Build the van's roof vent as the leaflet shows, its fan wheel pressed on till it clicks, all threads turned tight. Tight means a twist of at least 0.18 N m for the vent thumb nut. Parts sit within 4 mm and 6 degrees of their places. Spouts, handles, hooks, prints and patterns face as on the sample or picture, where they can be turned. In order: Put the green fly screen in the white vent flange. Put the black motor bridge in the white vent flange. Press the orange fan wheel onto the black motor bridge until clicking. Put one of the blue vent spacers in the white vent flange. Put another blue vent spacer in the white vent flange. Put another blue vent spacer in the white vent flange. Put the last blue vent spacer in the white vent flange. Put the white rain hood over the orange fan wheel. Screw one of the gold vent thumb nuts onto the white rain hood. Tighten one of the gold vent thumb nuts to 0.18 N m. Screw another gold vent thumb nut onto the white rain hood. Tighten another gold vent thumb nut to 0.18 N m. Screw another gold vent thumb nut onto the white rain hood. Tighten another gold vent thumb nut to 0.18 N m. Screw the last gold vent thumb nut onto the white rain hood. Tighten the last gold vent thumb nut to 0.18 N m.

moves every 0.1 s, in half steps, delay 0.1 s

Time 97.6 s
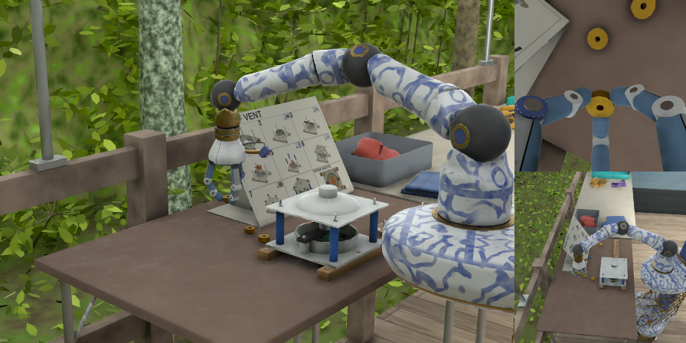C516 R484643687500600505451505413022t500482646i517510646m483511646e560560667

R541458438491402500500e549456510
R546460438492402502500
R550462443493402503500
R554462446493402503500
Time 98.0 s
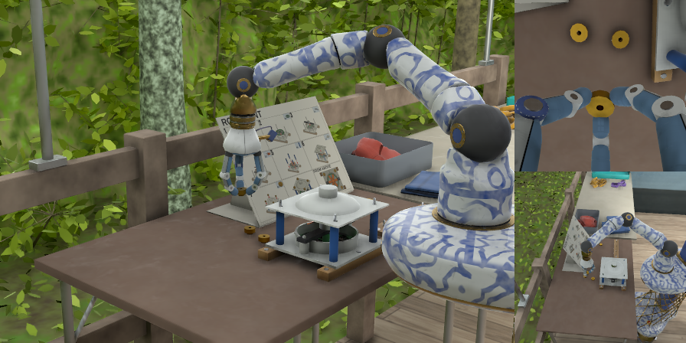C516 R493633673498600500524500403022t500482646i517510646m483511646e572550670

R559464447492402506500
R562470453492404506500
R562478459495412507500
R555486463495422507500
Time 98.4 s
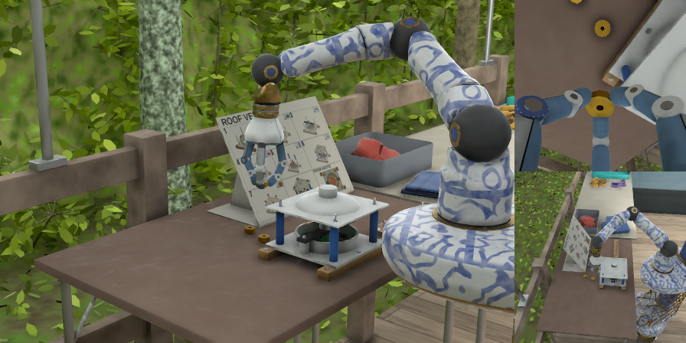C516 R505626662495600494583501444022t500482646i517510646m483511646e587547673

R537504476495446504500
R517520490496468502500
R505518497498486501500m512491494
hold
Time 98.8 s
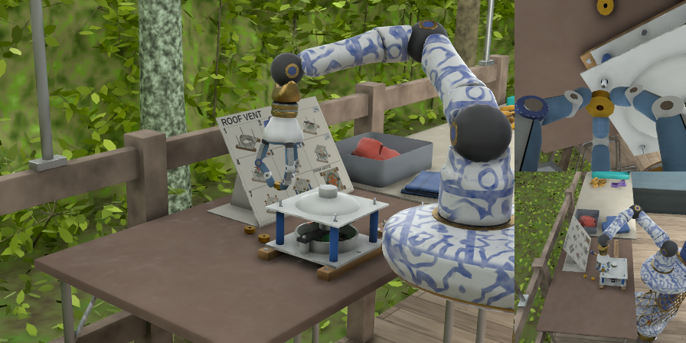C516 R513626656494599490599504484022t500482646i517510646m483511646e595549676

hold
hold
R500506500
R500514500
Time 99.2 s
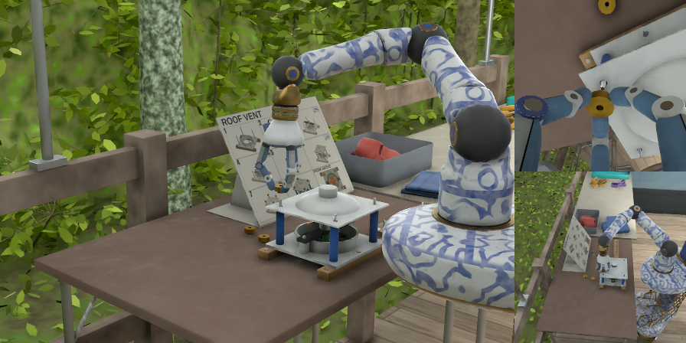C516 R513627656494599489599504486022t500482646i516510646m483510646e596550677

R500518500
R500518500
R500516500502500499500
R500512500
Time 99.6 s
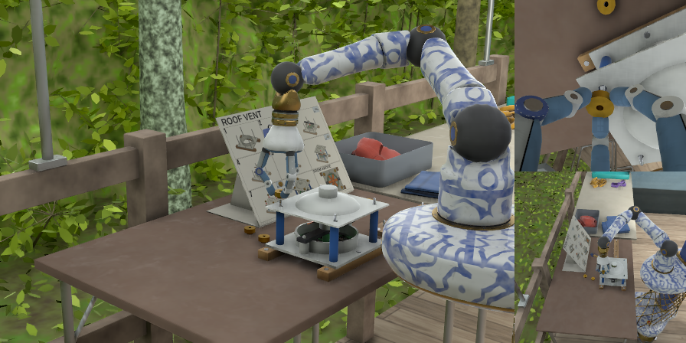C516 R513630656494599489599504486022t500482646i516510646m483510646e595552677

R500506500
hold
hold
R500502500500504500500i489492494
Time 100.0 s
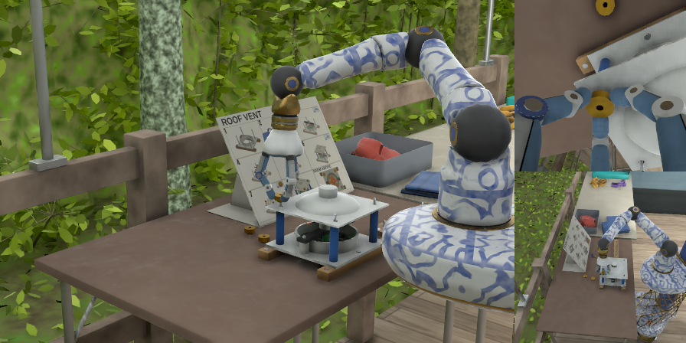C516 R513632656495599490599504486022t500482646i516510646m483510646e594552677

R500506500499510498500
R500508500499520498500
R500508500498534496500
R500504500497556495500
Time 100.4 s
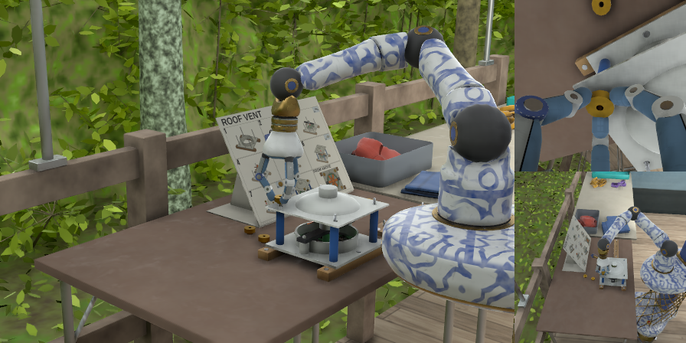C516 R513633656495599490597503478022t500482646i517510646m483510646e594552677

R499502498497574493500
R499500498497588490500
R500500500497598490500
R500500500497604490500
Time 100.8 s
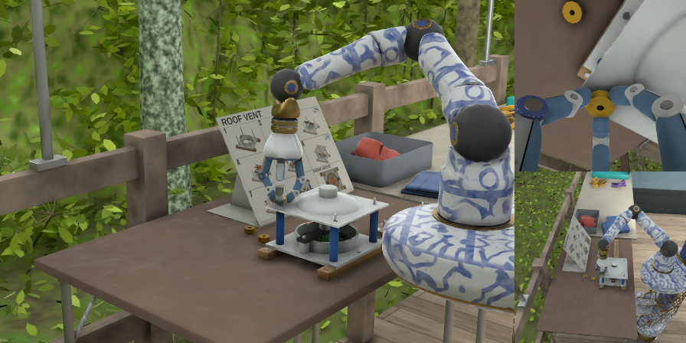C516 R513634656495599491573497432022t500482646i517509646m483511646e592547675

R499500498496604491500
R499500498496602491500m511489494
R499500498496602491500
R499500498496604491500i487494494
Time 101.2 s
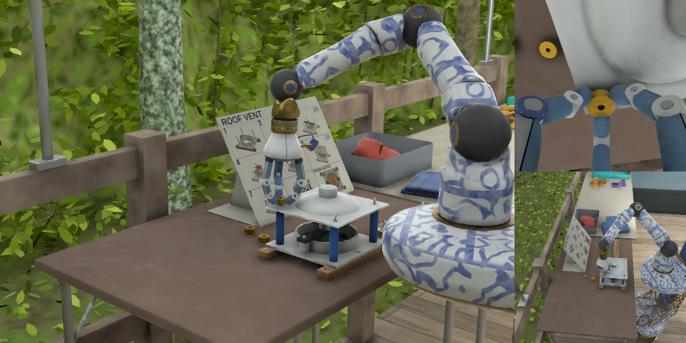C516 R514634656495600492503492400022t500482646i518509646m484511646e590539670

R499500498497604490500
R500500500497602490500e479464466
R497500499497604493500
R497500499497604493500
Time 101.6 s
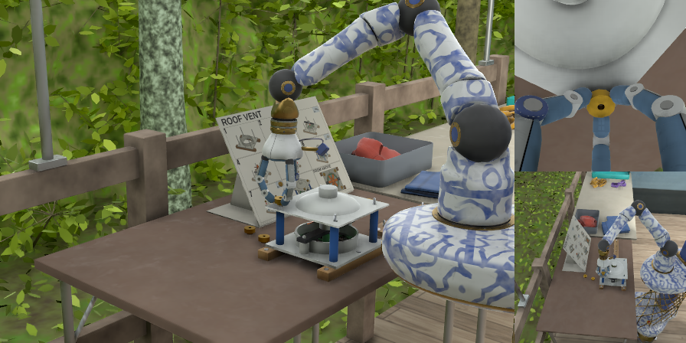C516 R514634656496600493431493428022t500482646i518510647m484511646e586531663

R498500501497602493500
R498500501497602493500i486494493m509490494
R498500501497604495500
R498500501497604495500e492490488
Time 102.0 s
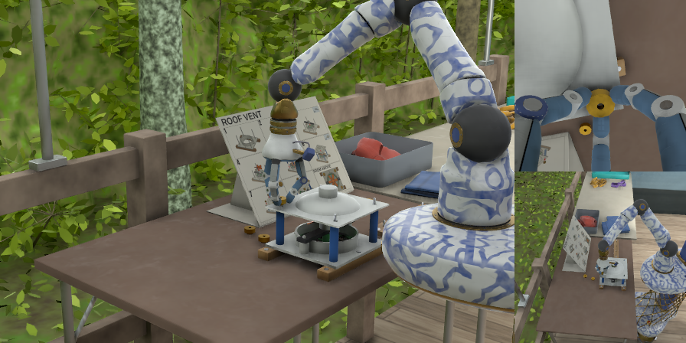C516 R514634656497600494400497498022t500482646i518509647m484510646e582526656

R500500500499604494500e496498497
R500500500497602495500e498502501
R500500500497604495500e501502502
R500500500497604495500e499502503
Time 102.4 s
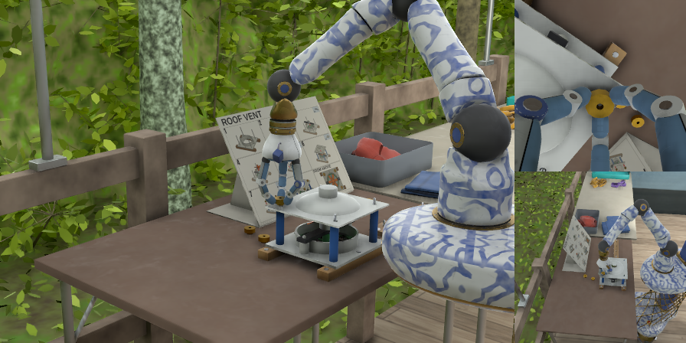C516 R513634656498600495427501569022t500481646i517510646m483510645e581524654

R500500500500604496500e502504504
R500500500500604496500e501502502
R500500500498604496500e499498498
R500500500499604498500e498496496
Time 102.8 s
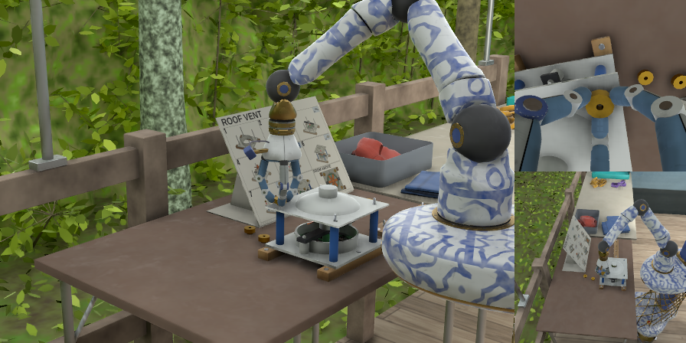C516 R513634656498600496498504600022t500481646i517510646m483509645e581525655

R500500500501604497500e499498498
R500500500501602497500i488492493m510491495
R500500500499604498500
R501498497499604498500
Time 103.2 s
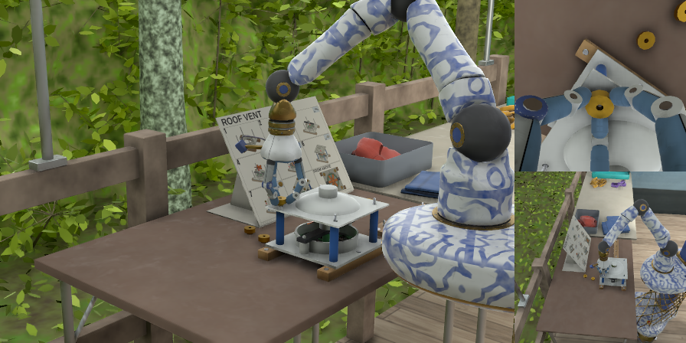C516 R513634656499600497569503572022t500481646i516510646m483509645e580524653

R499500498501602497500
R501500497501596497500e472478451
R500496500499562498500e477480456
R500496500500524500500
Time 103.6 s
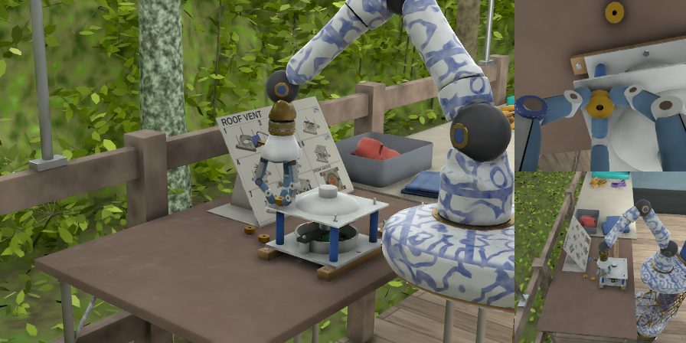C516 R514634656499600498600501504022t500481646i517509646m483509646e575519645

hold
R500498500500500500500
hold
Rt500510496i489493494m510492495
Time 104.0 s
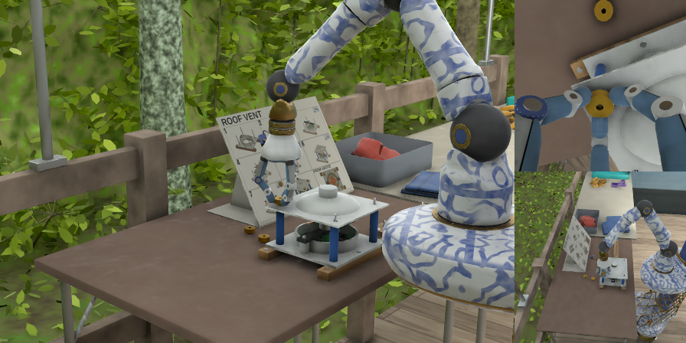C516 R514634656499600498600501493022t500482646i516510646m482509646e574518643

Rt500505498i495497497m504496498
R500498500500498500500t500499500i501500500m499500500
R500498500500494500500t500499500
R500498500500490500500t500498500i501501500m499501500
R500500500500472500500t500498500i502501500m498501500e513510523
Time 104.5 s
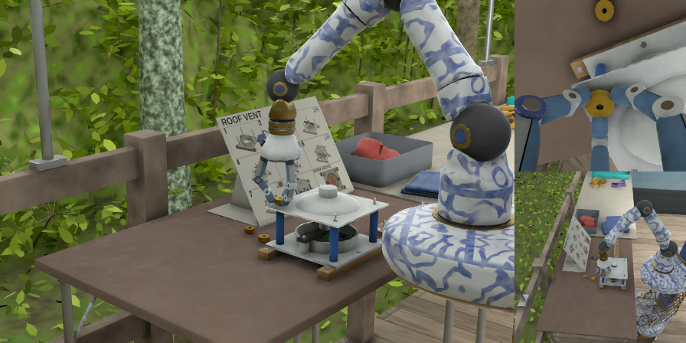C516 R514634656499600498600501495026t500480647i518510646m481510646e574518643

R502500499501450502500t500496500i503502500m497502500e521518539
R500500500501426502500t500494500i505502500m496503500
R500500500503408501500i504502500m497502500
R500500500503400501500
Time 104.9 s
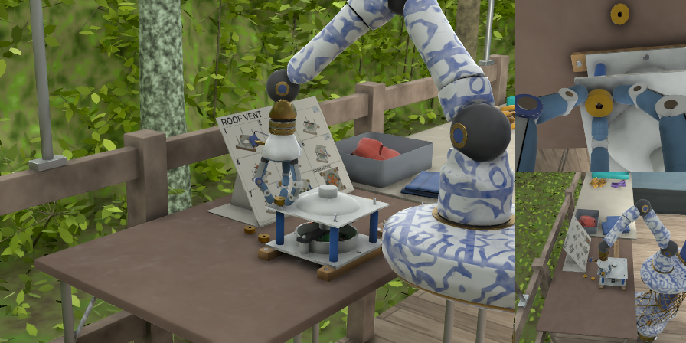C516 R514634656499600498595502531033t500476647i521512646m478512646e578521649

R500500500501398502500
R500500500501398502500
R500500500501400502500
R502500499500398500500
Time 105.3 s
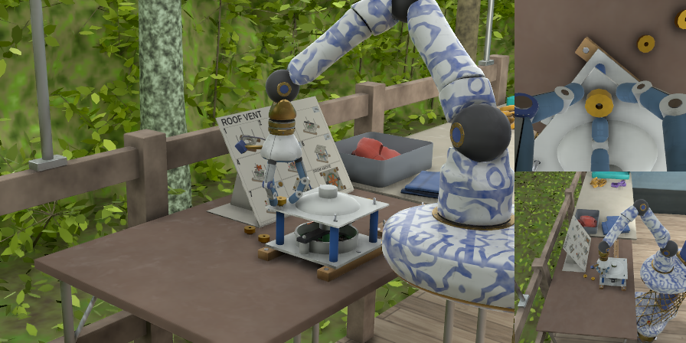C516 R513634656499600498547502588038t500473647i523513646m477513646e581525656

R500500500500398500500
R498500501501398502500
R500500500503398501500
R502500499502398499500
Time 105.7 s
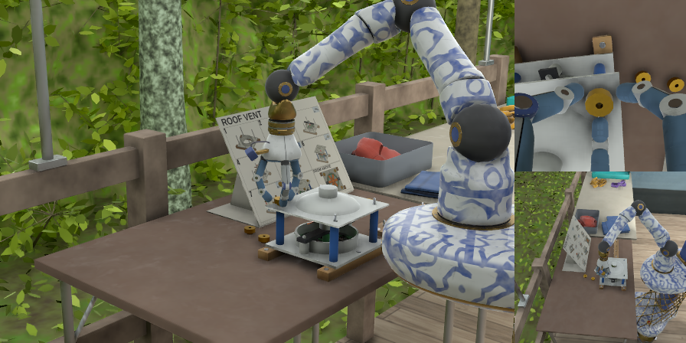C516 R513634656499600498471501596038t500473647i523513646m477513646e584531662

R500500500500396500500e509522520
R500500500500396500500
R500500500501398502500
R500500500500398500500
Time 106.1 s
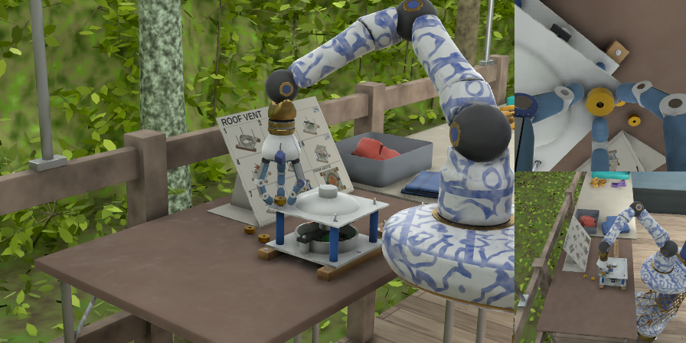C516 R513634656499600499412500547038t500473647i523513646m477513646e586536667

R500500500502396499500
R499500498502398499500
R501500497500398500500
R500500500500398500500
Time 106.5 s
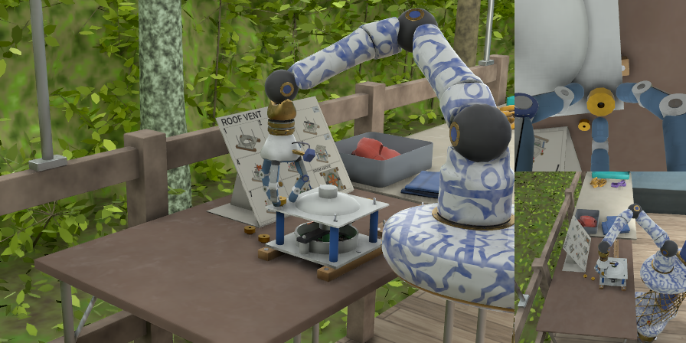C516 R513634656500600499404500472038t500473647i523513646m477513646e588543672

R500500500500398500500
R500500500501398502500
R500500500501398502500
R502500499502398499500
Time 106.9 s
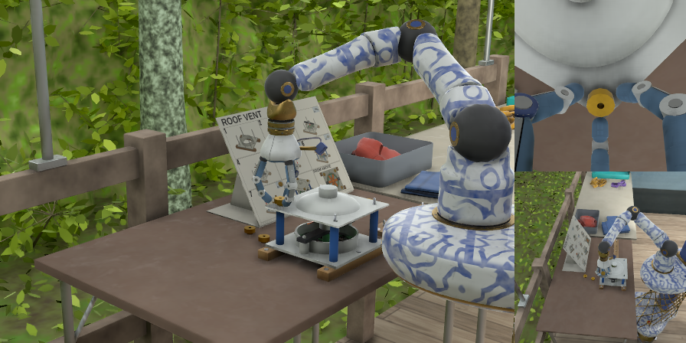C516 R513634656499600499452499412038t500473647i523513646m477513646e589549675

R500498500502396499500e502530513
R500500500502396499500e498514505
R500500500500398500500e497498499
R499500498500428500500
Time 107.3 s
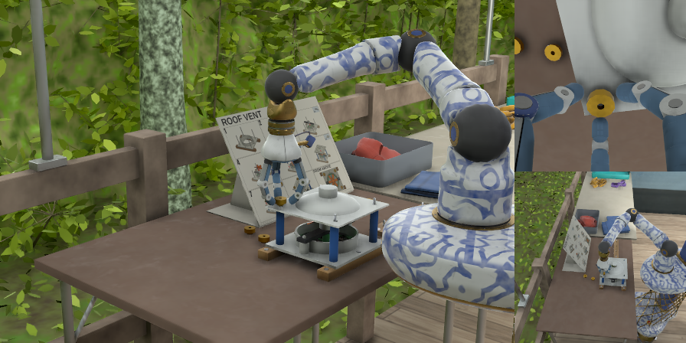C516 R514634656500600500527500404038t500473647i523513646m477513646e590554677

R500498500500470500500
hold
R500500500
Rt500502500i499500500
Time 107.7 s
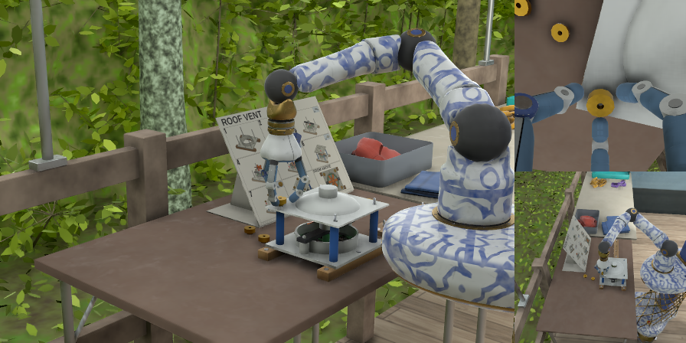C516 R513634656500600500556500417038t500473647i523513646m477513646e590554677

Rt500506500i496498500m504498500
R500500500500502500500
Rt500505500i496497500
R500500500500504500500t500505500i496497500m504498500
R500500500500508500500t500505500i496498500m504498500
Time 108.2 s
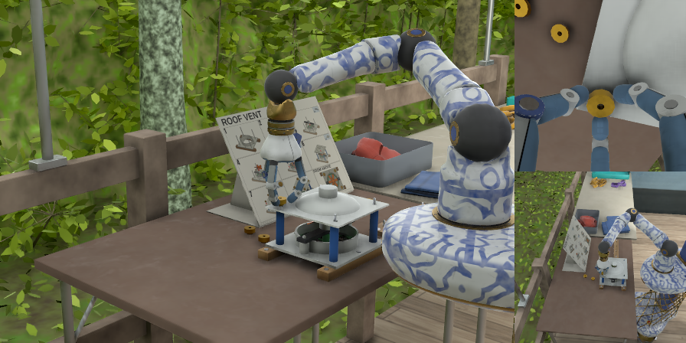C516 R513634656500600500556500417029t500479647i520512647m480511646e590554677

R500498500500512500500t500505500i496498500m501499500
R500498500500524500500t500503498i496498498m503498498
R502500499500542500500t500507496i491495495m508494495
R502500499500566500500t500510495i488493493m512492494
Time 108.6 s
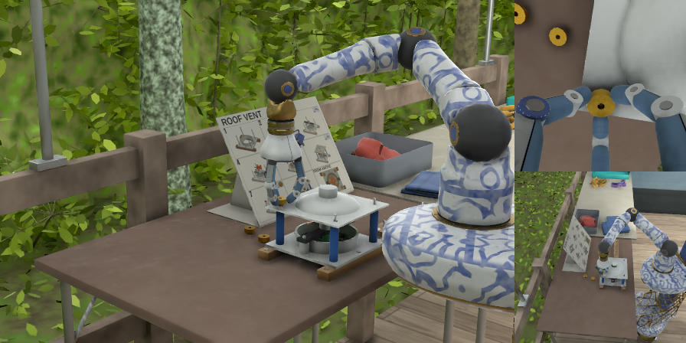C516 R513634656500600500546500411025t500482648i518510647m481511647e590553677

R500500500500588500500t500508497i491495496m509494496
R500498500500600500500t500509496i490495495m510494495
R500498500500602500500t500510496i489494495m511493495
R500498500500602500500t500511495i487493493m512492494
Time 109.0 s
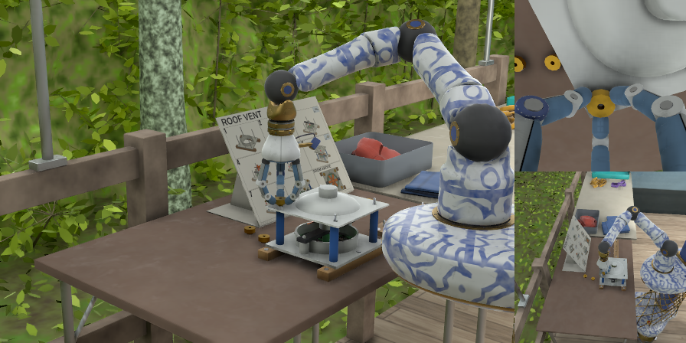C516 R514634656500600500486500401023t500482647i517510646m482511646e589547674

R500498500500602500500e495476485
R500498500500600500500
R500498500501602502500
R500498500501602502500
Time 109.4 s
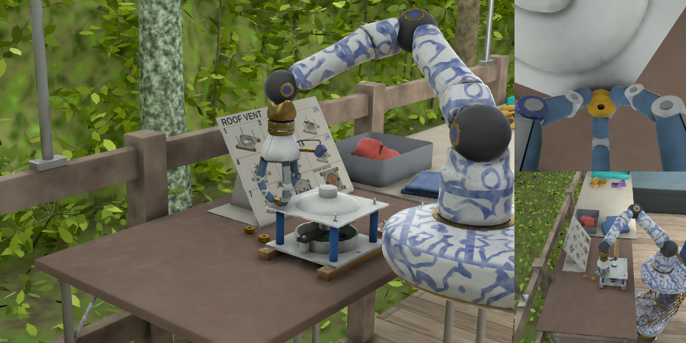C516 R514634656500600500421500438023t500482646i517509646m483511646e587542671

R498498501500602500500
R498498501498602501500
R498498501498602501500
R500498500500602500500
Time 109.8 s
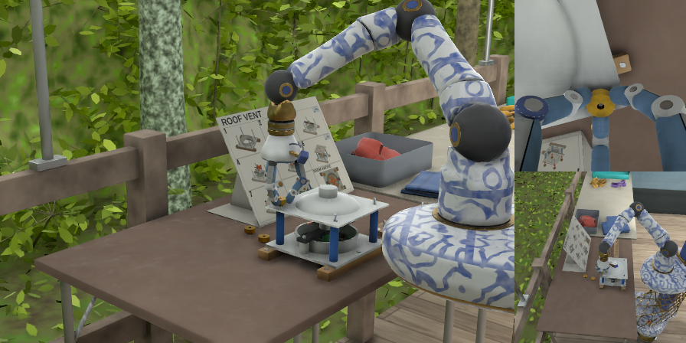C516 R514634656500600500401500510022t500482647i517509646m483510646e585535666

R500498500500602500500
R500498500501602502500
R499498503501602502500
R499498503500602500500
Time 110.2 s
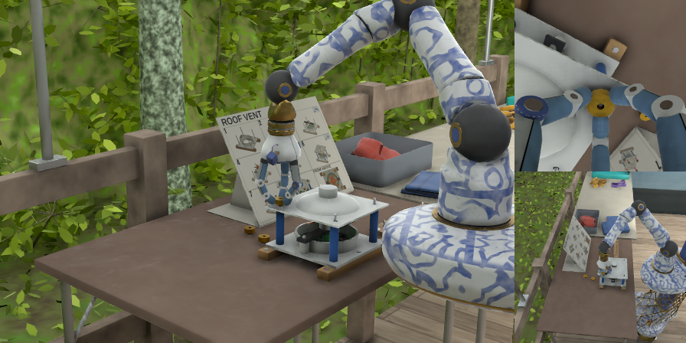C516 R514634656500600500436500577022t500482647i517509646m483510646e583529660

R499498503500602500500
R501498502500600500500e490484478
R501498502500602500500e497492488
R501498502500602500500e500496496
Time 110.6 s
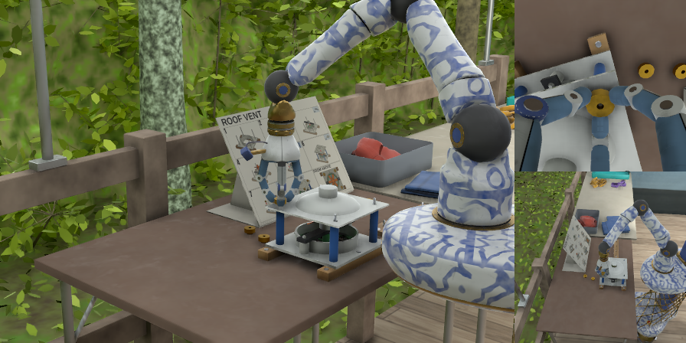C516 R513634656500600500508500600023t500482647i517509646m483510646e580525654

R501498502500602500500e501500502
R501500502500602500500
R501498502500600500500
R500498500502570499500
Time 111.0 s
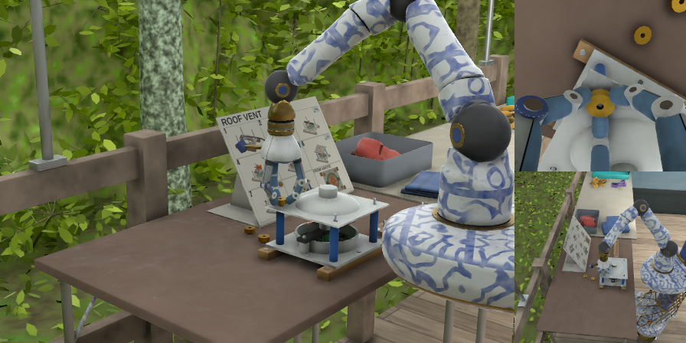C516 R513634656500600499575501566022t500481647i517509646m482510646e579524653

R500498500502528499500
R501498502500506500500
hold
Rt500511495i489494495m510493495
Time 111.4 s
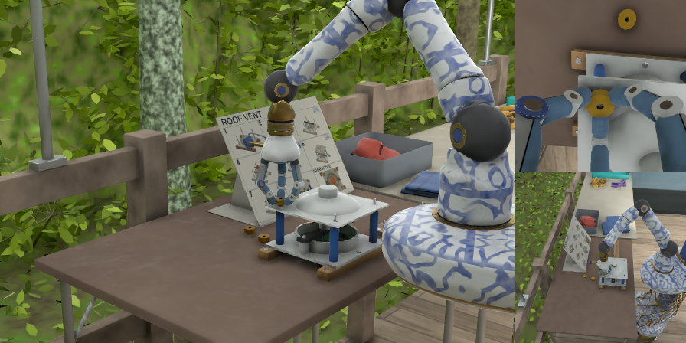C516 R513634656500600500592500539022t500482647i516509646m482510646e578522650

Rt500505498i495497498m505497498
R502498499500498500500t500499500i501500500m500501500
R502498499500494500500i501500500m499501500
R500500500500488500500t500498500i501501500m499501500
R500500500500470500500t500498500i501501500m498501500
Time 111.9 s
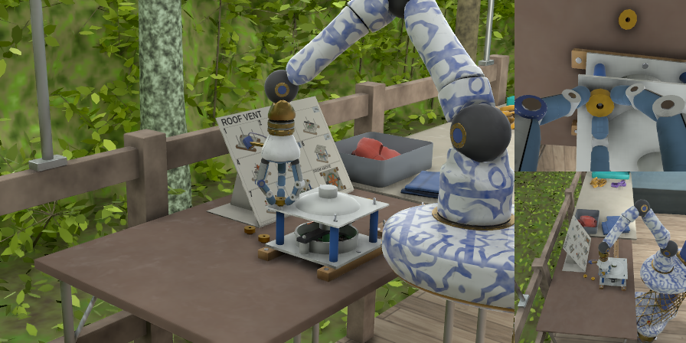C516 R513634656500600500591500541026t500480647i518510646m481511646e578522650

R500500500500448500500t500496500i503502500m497502500
R502500499500426500500t500494500i505503500m496503500
R500500500500410500500i504502500m497502500
R500500500500400500500
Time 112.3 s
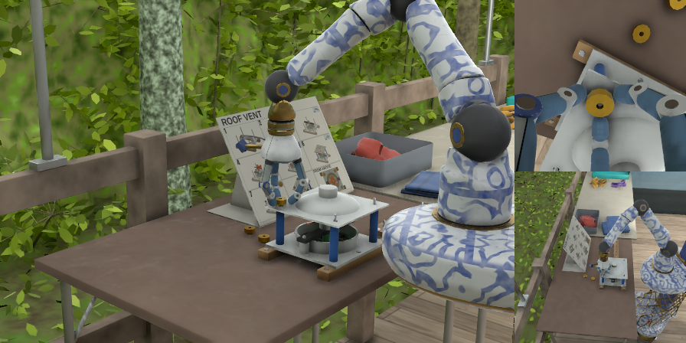C516 R513634656500600500564500577035t500475647i521512646m478513646e580524654

R501500502500396500500
R503500501500396500500
R500500500500396500500
R499500498500396500500
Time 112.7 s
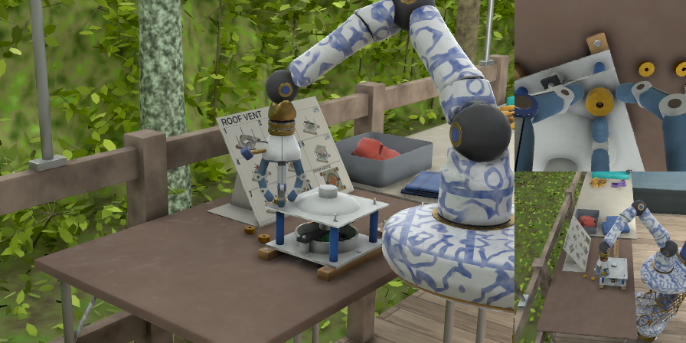C516 R514634656500600500491500600038t500473647i523513646m477514646e583530661

R500500500500398500500
R500500500500396500500
R500500500502396499500
R500500500502396499500
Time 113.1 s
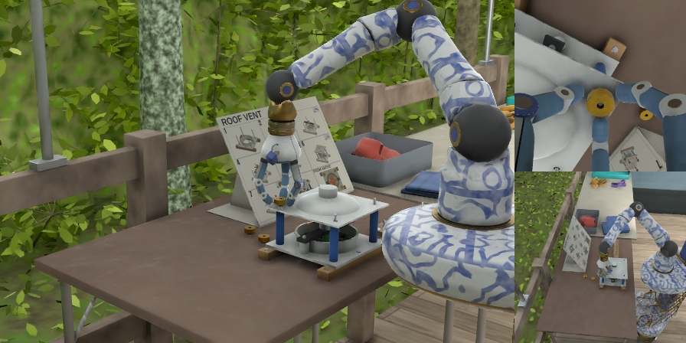C516 R513634656500600500423500564038t500473647i523513646m477514646e586536667

R500500500499396498500
R500500500499398498500
R500500500500398500500
R500500500500396500500
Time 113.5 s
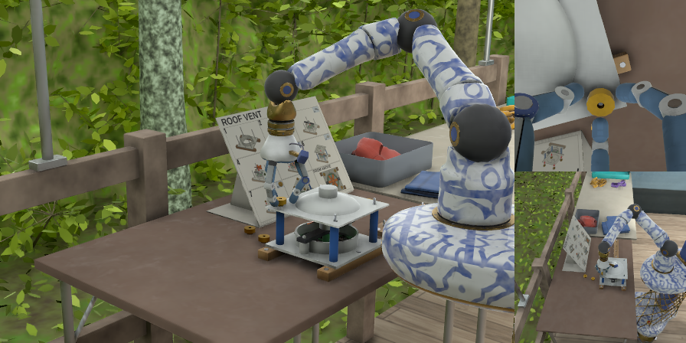C516 R514634656500600500400500491038t500473647i523513646m477514646e588542671

R500500500500396500500e507534519
R500500500500396500500
R500500500500396500500
R500500500502396499500
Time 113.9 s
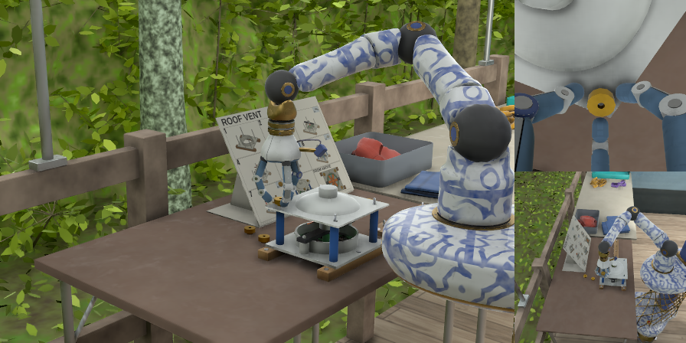C516 R514634656500600499437499423038t500473647i523513646m477514646e589549675

R500500500502396499500
R502500499500396500500e501506502
R500498500500398500500
R499498498500396500500e499506503
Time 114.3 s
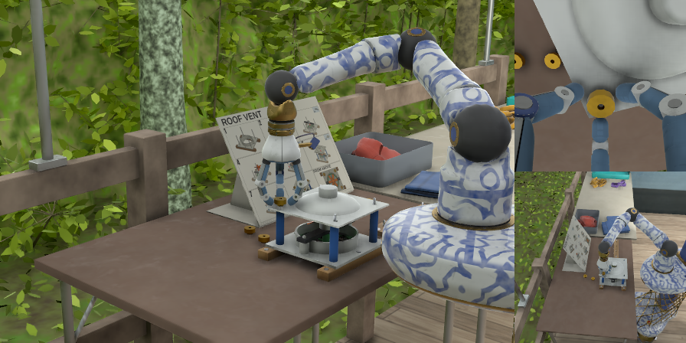C516 R514634656500600500510500400038t500473647i523513646m477514646e590553677

R500500500500396500500e499494498
R500500500500426500500
R500500500500470500500
R500500500500494500500
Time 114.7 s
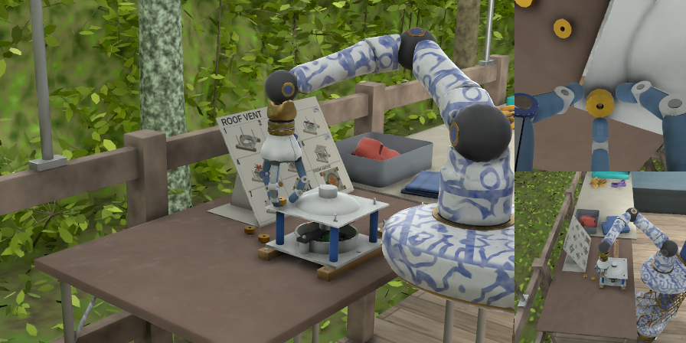C516 R513634656500600500566500425038t500473647i523513646m477514646e590553677

hold
Rt500502499i499500500
Rt500506499i496498500m504498500
R500498500500502500500t500505500
Rt500504500i496498500
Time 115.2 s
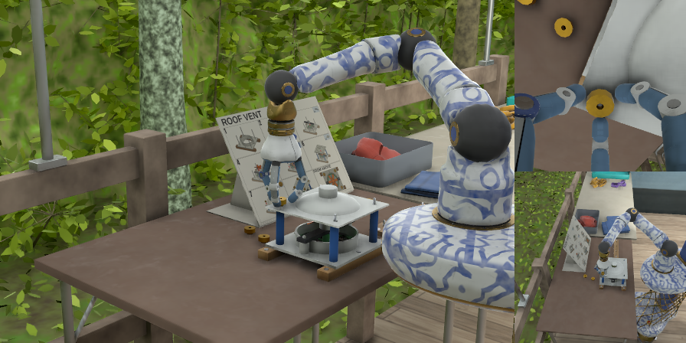C516 R513634656500600500566500425033t500477646i521512646m478513646e590553677

R500500500500504500500t500504500i496498500m504498500
R500500500500508500500t500505500i496498500m504498500
R500500500500512500500i496497500m504498500
R500500500500526500500t500501500i499499500m500499500
